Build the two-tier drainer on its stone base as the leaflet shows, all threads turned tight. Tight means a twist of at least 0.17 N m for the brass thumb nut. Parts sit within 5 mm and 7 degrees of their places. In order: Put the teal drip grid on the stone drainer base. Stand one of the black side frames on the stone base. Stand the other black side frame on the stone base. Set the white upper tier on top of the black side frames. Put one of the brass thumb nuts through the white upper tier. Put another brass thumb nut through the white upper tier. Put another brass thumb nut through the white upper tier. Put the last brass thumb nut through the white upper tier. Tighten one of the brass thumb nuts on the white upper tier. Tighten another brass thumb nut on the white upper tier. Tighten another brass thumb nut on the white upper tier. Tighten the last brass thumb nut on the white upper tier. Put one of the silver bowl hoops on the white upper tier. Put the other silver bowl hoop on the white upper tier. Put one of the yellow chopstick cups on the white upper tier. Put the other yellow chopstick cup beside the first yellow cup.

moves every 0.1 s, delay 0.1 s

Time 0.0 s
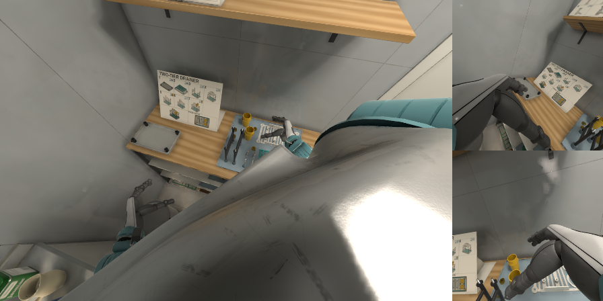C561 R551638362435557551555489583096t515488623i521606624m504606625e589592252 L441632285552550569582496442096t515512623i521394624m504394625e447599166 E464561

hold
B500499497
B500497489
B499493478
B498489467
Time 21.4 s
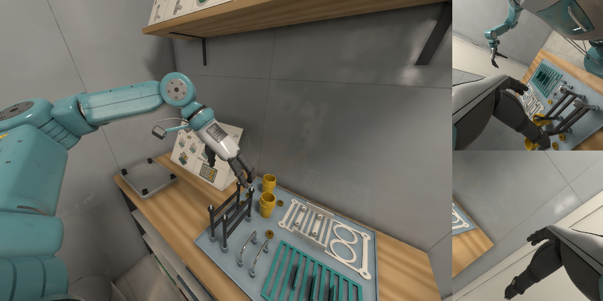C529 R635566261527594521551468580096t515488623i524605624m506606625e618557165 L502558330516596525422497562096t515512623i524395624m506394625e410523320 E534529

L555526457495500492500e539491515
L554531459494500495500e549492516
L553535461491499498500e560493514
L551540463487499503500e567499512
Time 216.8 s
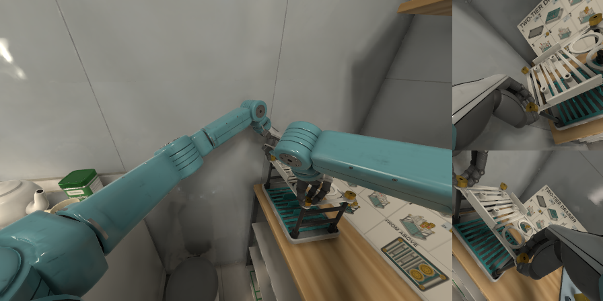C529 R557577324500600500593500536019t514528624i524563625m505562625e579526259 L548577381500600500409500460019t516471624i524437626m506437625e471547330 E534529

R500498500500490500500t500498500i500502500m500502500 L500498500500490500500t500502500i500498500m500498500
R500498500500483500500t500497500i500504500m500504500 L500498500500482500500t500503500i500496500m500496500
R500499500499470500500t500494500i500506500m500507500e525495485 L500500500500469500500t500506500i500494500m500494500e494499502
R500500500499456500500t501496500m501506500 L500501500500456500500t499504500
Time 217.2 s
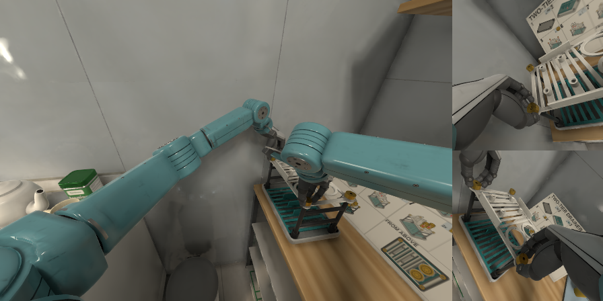C529 R556577325501600500585500553024t514526624i524566625m505565625e583525257 L548577381500600500418500442024t516473624i524434626m506434625e470547330 E534529

R501501499500448500500t501498500 L500500500501448500500m501497500
R501501499500445501500e539509472 L501499500501445500500
R500500500499447501500 L502499500500447500500
R500499500500452501500 L501500500500452500500
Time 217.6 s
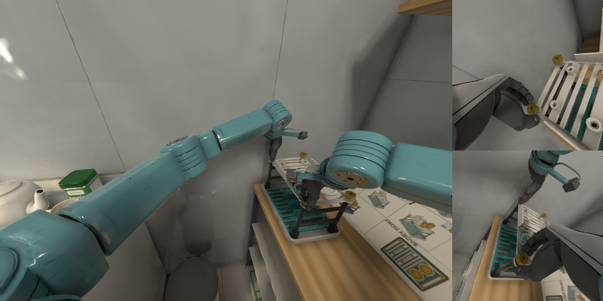C529 R557577324501600499525500597032t515523624i524570625m506570625e597526247 L548577382500600500479500402032t515477624i524429626m506430625e475546329 E534529

R500500500500459500500 L500500500500458500500
R501500501501475500500 L500500499500474500500
R500500501501490500500 L500500498500490500500
R499500500500498500500 L499500500
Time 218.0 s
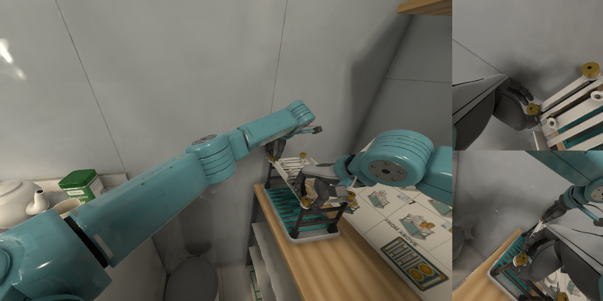C529 R556577325501600500478500598032t515523624i524570625m506570625e604532242 L548577382500600500527500404032t515477624i524429626m507430625e492541320 E534529

hold
R501501500t500503500i500497500m500498500 Lt500497500i500504500m500503500
R500502500t500505500i500495500m500496500 L500502500t500494500i500506500m500505500
R500503500i500495500 L500503500i500506500m500505500
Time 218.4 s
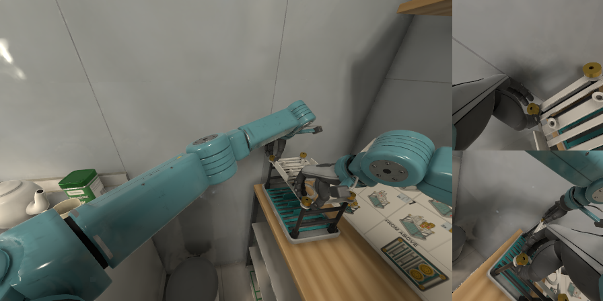C529 R557577325501600500477500597030t515524624i524569625m506569625e604532242 L548577382500600500528500404029t515475624i524431626m507431626e493540319 E534529

Rt500504500i500495500m500496500 Lt500495500i500506500m500506500
R500501500499501500500t500503500i500495500m500496500 L500500500500501500500t500496500i500506500m500506500
R500500500t500503500i500495500m500496500 Lt500501500i500504500m500506500
R500500500500501500500t500499500i500499499m500496500 Lt500495499i499503499m500502499
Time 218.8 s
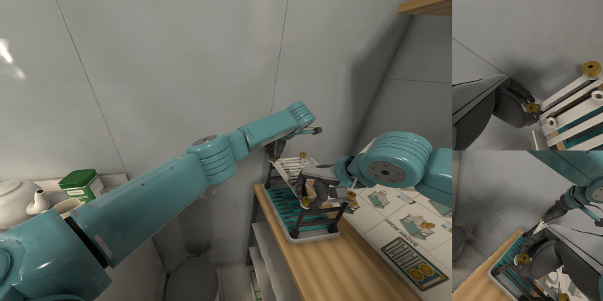C529 R557577325501600500477500597021t515528624i524563626m506564625e604532242 L548577382500600500527500404019t515472625i524437626m507437626e492541320 E534529

Rm500496500 Lt501487496i499505498m499503497
R500500500500502500500t500505499i499497499m500499500 L500501500500502500500t502480494i498507497m499505496
R500500500500510500500t501513497i499493499m500498499e498491500 L500500500500511500500t502480494i498508497m499507497
R500500500500520500500t501515496i499492499m500497498 L500500500500520500500i498510497m500508497
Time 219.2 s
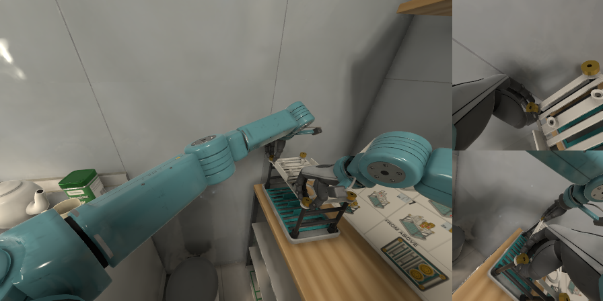C529 R556577325501600500481500598020t515527624i524562625m506562625e604532242 L548578382500600500524500403017t515470624i524437626m506438625e492541320 E534529

R500500500500531500500m500495497 L500500500500531500500e465508520
R500500500500538500500i498492498 L500500500500538500500
R500500500500542500500t503513497m499494498 L499500500500542500500
R500500501500543500500 L500500500499543500500
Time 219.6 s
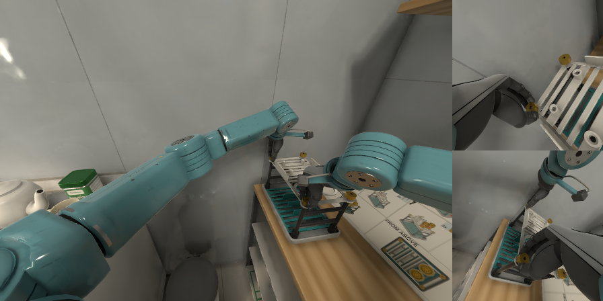C529 R557577324501600499527500596017t514530624i524561626m507562624e600527245 L548577382500600501477500403017t516469624i524437626m506438625e479545328 E534529

R500500501501543500500i498492497 L500500500499543500500
R500500500501543499500t504514496e467494521 L500500500500542500500
R500500500500543500500t504515496 L500500500500542500500
R500500500500540500500 L500500500500540500500
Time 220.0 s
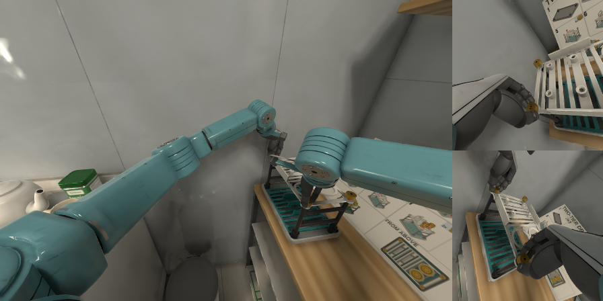C529 R557577324500600500574500568017t514529624i524560625m506562625e588525254 L548578381499600500430500429017t516469624i524437626m506439625e469548331 E534529

R500500500500525500500 L500500500500526500500t499483494
Rt504516495i499491497
R500500499500501500500
Rm500494497
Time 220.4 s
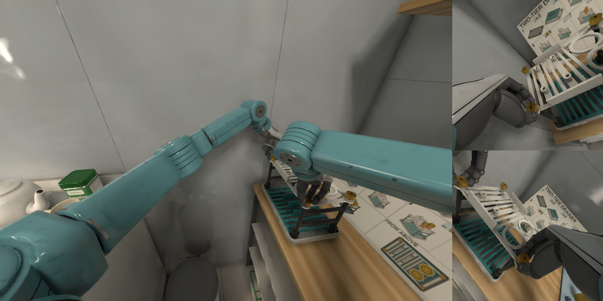C529 R557577324500600500594500535016t514530624i524561625m506562625e579526259 L548578381500600500408500460016t515469624i524437626m506438625e471547330 E534529

R500500500
Rt503512497i498492498m500495498 Lt500487496i499508497m500505498
Rt501504499i499497499m500499500 Lt500496499i500503499m500502499
Rt500499500i500501500m500501500 Lt500501500i500499500m500499500
R500499500500498500500t500499500i500501500m500502500 L500499500500498500500t500501500i500499500m500499500
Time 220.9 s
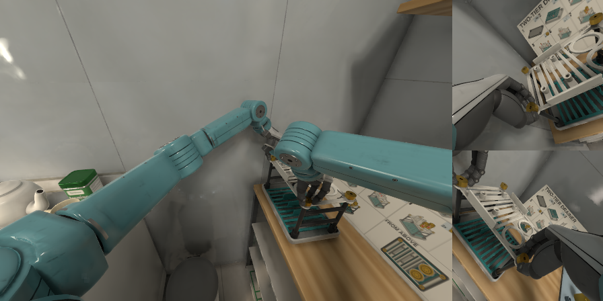C529 R557577324500600500593500536017t514529624i525561626m506562625e579526259 L548578381500600500409500460018t515470624i524437626m506438625e471547330 E534529

R500498500500495500500t500499500i500502500m500502500 L500498500500495500500t500502500i499498500m500498500
R500498500500488500500t500498500i500502500m500503500 L500498500500488500500t500502500i500498500m500498500
R500499500500479500500t500495500i500507500m500506500e517495490 L500499500500479500500t500505500i500493500m500494500
R500500500500464500500t501494500i499507500m500506500 L500500500500464500500t500505500i500494500m500494500
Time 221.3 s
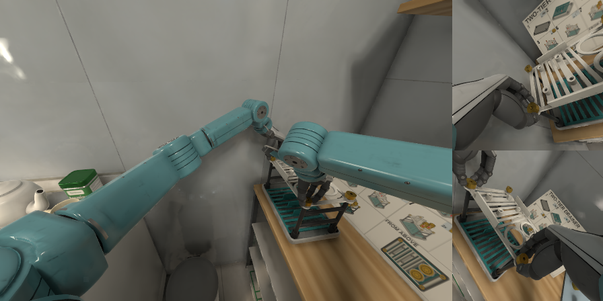C529 R557577324500600500588500547022t514527624i525564626m506565625e581525258 L548577382500600500414500448023t515473624i524434626m506435625e470547330 E534529

R501500500500451500500t501497500 L500500500500451500500t500503500i500496500
R501500499499445500500e541506472 L501500500500445500500
R500500500499445500500 L502500500500445500500
R500500500500449501500m501500500 L501499500501449500500
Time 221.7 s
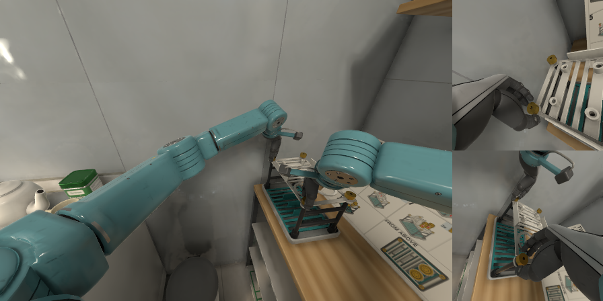C529 R557577325501600499546500589032t515523624i524570626m506570625e595526249 L548577382499600500458499409032t515476624i524429626m506430625e473547330 E534529

R500500500500454501500e520513484 L500499500501453500500
R501500500500464501500 L500499499501463500500
R500499501501481500500 L500500499500481500500
R500500501
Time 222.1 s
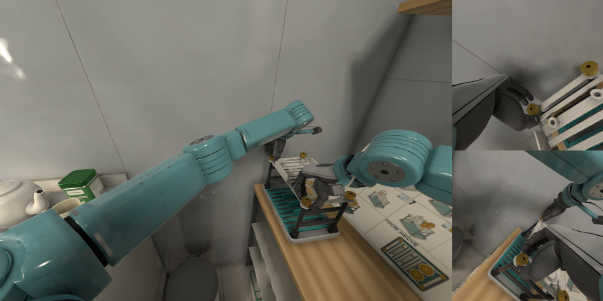C529 R557577324501600500478500598032t515523624i524570626m507570625e604530242 L548577382500600501527501404032t515476624i524429626m506430625e490541321 E534529

hold
hold
hold
hold
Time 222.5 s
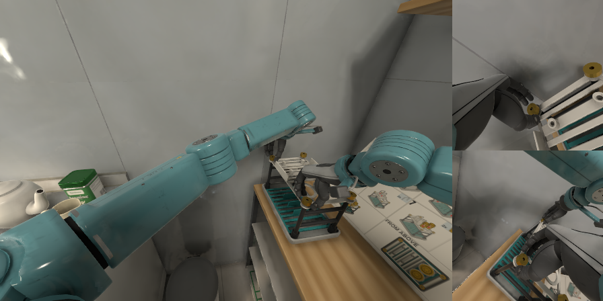C529 R557577325501600501477500597032t515523624i524570626m507570625e604531241 L548577382500600500528500404032t515476624i524429626m506430625e493541319 E534529

R500501499499500500500
hold
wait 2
R499501500t500505500i500494500m500496500 L500501500t500495500i500506500m500505500
R500502500 L500502500
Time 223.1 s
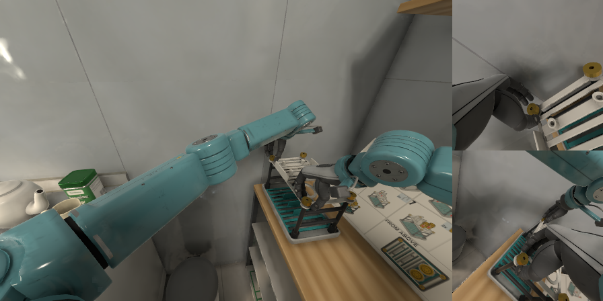C529 R557577324501600500477500597032t515523624i524570626m507570625e604531242 L548577382500600500528500404032t515476624i524429626m506430625e493541319 E534529

R500502500i500494499m500496500 L500502500t500495500i500506499m500505500
R500501500500501500500t500504500i500494499m500496500 Lt500496500i500507499m500505500
R500500500t500504500i500494500m500496500 L500500500500501500500t500501500i500506500m500505500
Rt500499500i500501500m500496500 Li500502500m500505500
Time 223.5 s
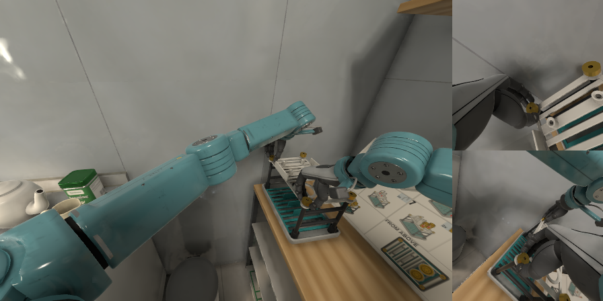C529 R557578324501600500477500597022t515528624i524564625m507566625e604532242 L548577382500600500528500404022t515472624i524435625m506435625e493541320 E534529

Rm500495500 Lt500496499m500501499
R500500500500502500500t500502499i499498499m499500500 L500501500500502500500t501487497i499502499m500502499
R500500500500511500500t501510498i499493499m499498499 L500501500500510500500t501481495i499505498m500504497
R500500500500520500500t501516496i499491498m499496497 L500500500500520500500t501487497i499505498m500505498
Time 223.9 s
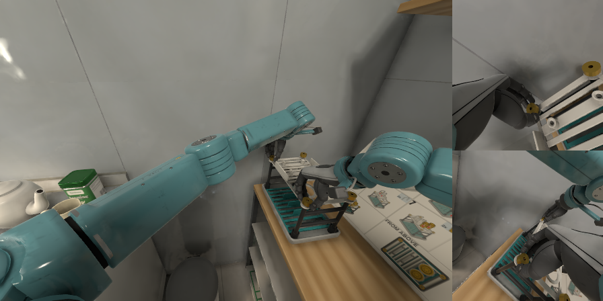C529 R557578324501600500478500598021t515526625i524564625m507562626e604531242 L548577382500600500527500404020t515473624i524438625m506438625e492541320 E534529

R500500500500530500500t501510498i499495499m500497498 L500500500500531500500t500488497i499507498m500506498
R500500500500538500500t502510498i499494499m500496499e483486513 L500500500500539500500t500487497e462509519
R500500500501542500500t503511497i499493498m500496499 L499500500500542500500t500486496i499508498m499507497
R500500501501543500500t503513497i499492498 L499500500499542500500t501484495m499508497
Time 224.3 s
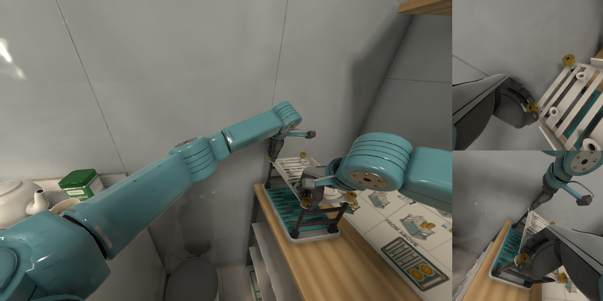C529 R557578324501600499519501598017t514530624i524562626m506562625e600527245 L548577382500600501485501401018t516470624i524438625m507438625e479546327 E534529

R500500501500543500500m500495498e469492522 L500500500499542500500t501483495i498510497
R500500500500543500500t503514496i498492497 L500500500500543500500
R500500500500543500500t503512496 L500500501500543500500
R500500500500540500500 L500500501500540500500
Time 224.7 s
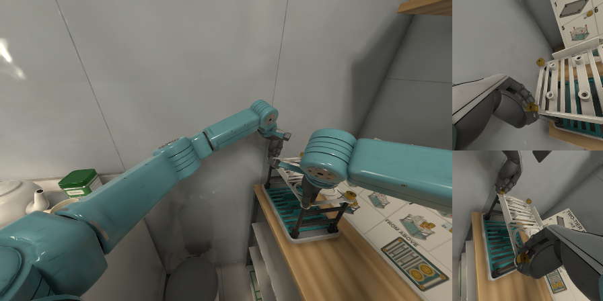C529 R557578324500600500573500568016t514530624i525561626m506562625e588524253 L548577381500600500430500429017t516470624i524437625m506438625e469548331 E534529

R500500500500526499500t504512497i498493498 L500500500500525500500
L500500499500510500500
Lt500486495i499508497m500506497
L500500500t499489497i499507498m500505498
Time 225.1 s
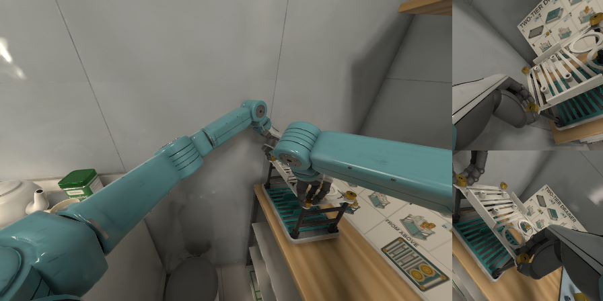C529 R557578324501600500594499535017t514530624i524561626m506562625e579526259 L548577381500600500408500460017t516470624i524437625m506438625e471547330 E534529

hold
hold
Lt500488497
R500499500
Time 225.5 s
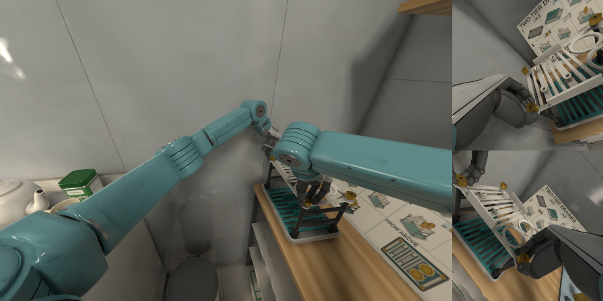C529 R557578324501600500594499535017t514530624i524561626m506561625e579526259 L548577381500600500408500460018t515470624i524437625m506438625e471547330 E534529

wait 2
Rt502509498i499494498m500497499 Lt500491498i499505499m500504499
Rt501503499i500498499m500499499 L500500500500499500500t500497499i500502499m500501499
R500498500500498500500t500499500i500501500m500501500 L500499500500498500500t500501500i500499500m500499500
R500497500500495500500t500499500i500502500m500501500 L500498500500495500500t500501500i500499500m500499500
R500497500500488500500t500498500m500502500e510493493 L500498500500488500500t500502500i500498500m500498500
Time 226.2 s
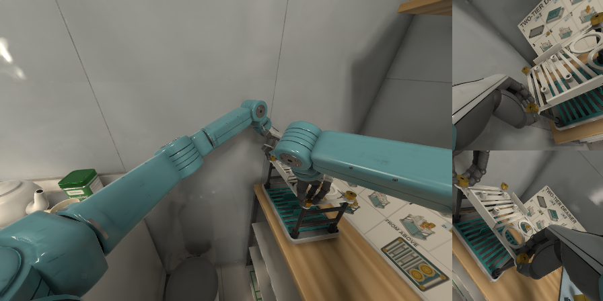C529 R557577324501600499593499537019t514528624i525562626m506563625e579526259 L548577381500600500409500458020t516472624i524436625m506437625e471547330 E534529

R500499500500479501500t500498500i500502500m500503500 L500499500500479500500t500502500i500497500m500498500
R500500500500465501500t500495500i500507500m500506500 L500500500500465500500t500505500i500494500m500494500
R500501500500453500500i499507500m500506500 L500500499500453500500t500504500e504496499
R500501500500447500500t501497500 L501500499500447500500
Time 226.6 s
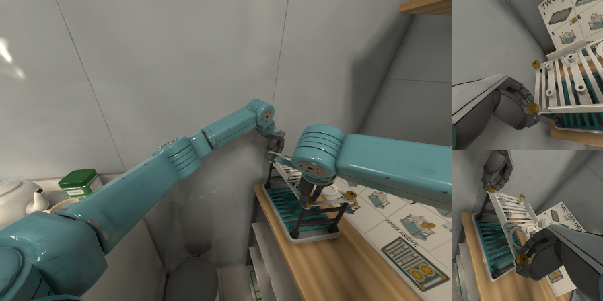C529 R557577324500600500577500563025t514526624i525565626m506566625e587524254 L548577382499600500426500433025t515474624i524433626m506434625e470548330 E534529

R500500499499445500500e536509473 L501499500500445500500
R501500500499448500500t501500500 L501500501501448500500
R501500500500453501500 L500500500501453500500
R500501500500463501500 L500500500500462500500
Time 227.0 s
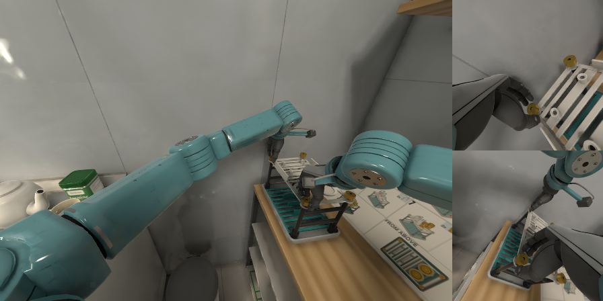C529 R557577324502600499502501600032t515523624i524571626m506570625e601528244 L548577382500600500502500400032t515477624i524430626m506430626e481544326 E534529

R500500501501480501500 L500500499500479500500
hold
R499500500500499500500
R500500500
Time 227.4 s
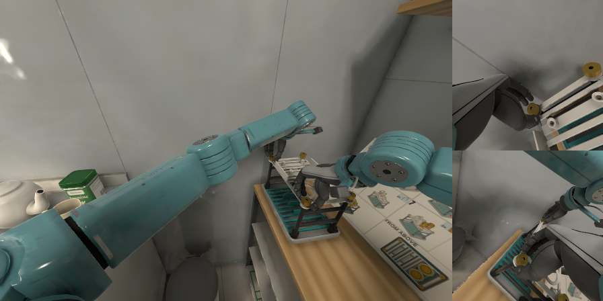C529 R557577325501600501477499597032t515523624i524571626m506570625e605532242 L548577382500600500528501404032t515477624i524430626m506430626e493541319 E534529

hold
Rt500505500i500494500m500496500 L500501500t500494500i500505500m500505500
R500502500 L500502500i500506500
R500503500t500505500i500494499m500496500 L500502500t500494500i500506500m500505500
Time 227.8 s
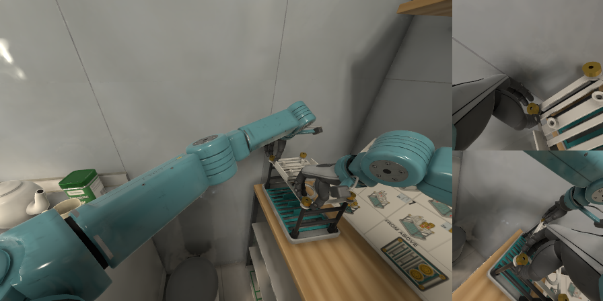C529 R557577325501600500476500597028t515525624i524568626m506568625e605532242 L548577382500600500528500404027t515475625i524432626m506432626e493541319 E534529

R500502500499501500500t500504500i500494499m500496500 Lt500495500i500506500m500506500
Rt500504500i500494500m500496500 Lt500496500i500506500m500505500
R500500500500501500500t500499500i500501500m500496500 L499501500500501500500t500501500i500502500m500503500
Rm500496500 L500501500t500493498i499503498m500502498
